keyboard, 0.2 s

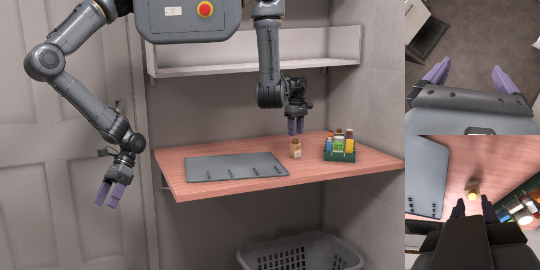R 390 418 1574, 0 100 0, 83 0 56, 40. L -323 483 1062, -37 74 -56, -62 26 74, 94. Base. Camera 536, -1 25 97, 100 4 0

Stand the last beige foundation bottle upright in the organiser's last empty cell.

R> a1 f3
